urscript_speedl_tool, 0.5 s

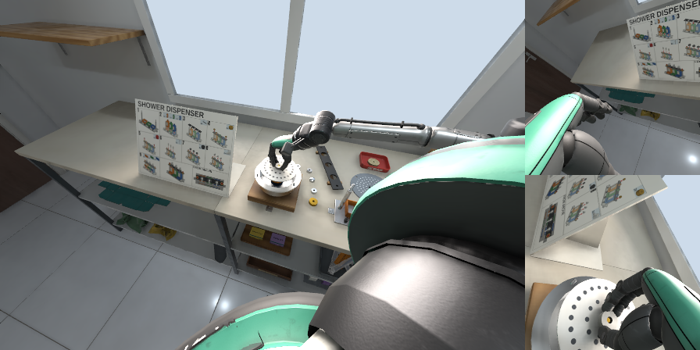R 64 419 449, -2 100 2, -68 -3 73, 17, tips 15 30 124, 24 60 125, 6 64 125, -10 43 56, -22 42 51. L -361 163 127, 0 100 0, 53 0 -85, 96, tips 15 12 123, 21 -106 124, 4 -106 125, -13 -107 122, -28 -104 102. Base. Head -32 45. Camera 554, 1 72 69, 100 -2 0

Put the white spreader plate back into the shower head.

speedl(in_tool([0.000, -0.004, 0.075, 0.00, 0.00, 0.00]), a=5) # right
rq_move(248) # right
set_thumb([-0.003, -0.003, 0.002]) # right
set_index([0.000, 0.003, 0.001]) # right
set_middle([0.000, 0.000, 0.000]) # right
set_ring([0.000, 0.000, 0.000]) # right
set_little([0.000, 0.000, 0.000]) # right
speedl(in_tool([0.000, 0.000, 0.000, 0.00, 0.00, 0.00]), a=5) # left
rq_move(0) # left
set_thumb([0.000, 0.000, 0.000]) # left
set_index([0.000, 0.000, 0.000]) # left
set_middle([0.000, 0.000, 0.000]) # left
set_ring([0.000, 0.000, 0.000]) # left
set_little([0.000, 0.000, 0.000]) # left
set_base([0.000, 0.000, 0.000])
set_head([0.00, 0.00])
